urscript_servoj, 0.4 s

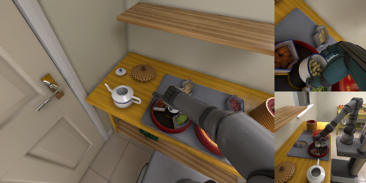R joints -48 -2 -7 128 -49 43 91, 388 175 915, 0 0 -100, 96 -29 0, 52, tips 13 8 105, 17 73 105, 4 73 105. Torso joints 473. Base. Camera 7 193 1439, 56 28 -78, 45 -89 0
servoj([-0.8397, -0.0430, -0.1242, 2.2394, -0.8485, 0.7575, 1.5888])
rq_move(90)
set_thumb([0.013, 0.008, 0.105])
set_index([0.017, 0.073, 0.105])
set_middle([0.004, 0.073, 0.105])
set_torso([0.473])
set_base([0.000, 0.000, 0.0000])

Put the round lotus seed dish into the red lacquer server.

servoj([-0.8467, -0.0402, -0.1155, 2.2357, -0.8409, 0.7704, 1.6010])
rq_move(138)
set_thumb([0.015, 0.041, 0.097])
set_index([0.017, 0.051, 0.102])
set_middle([0.004, 0.060, 0.103])
set_base([0.000, 0.000, 0.0001])
